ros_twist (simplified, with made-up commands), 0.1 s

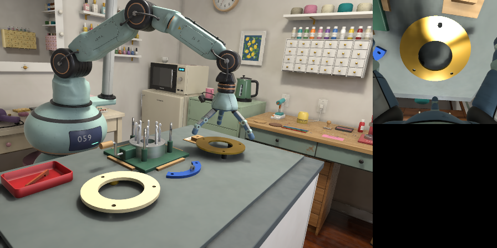R 597 217 81, 0 0 -100, 39 92 0, 142, tips 0 -109 127, 95 55 129, -94 55 130. Base. Camera 1036 -553 334, -59 76 -25, 78 63 7

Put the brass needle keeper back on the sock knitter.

twist: {linear: {x: 0.003, y: 0.003, z: -0.123}, angular: {x: 0.00, y: 0.00, z: 0.00}}
gripper: {position: 0.142}
thumb: {thumb_x: 0.000, thumb_y: 0.000, thumb_z: 0.000}
index: {index_x: 0.000, index_y: 0.000, index_z: 0.000}
middle: {middle_x: 0.000, middle_y: 0.000, middle_z: 0.000}
cmd_vel: {linear: {x: 0.000, y: 0.000}, angular: {z: 0.00}}
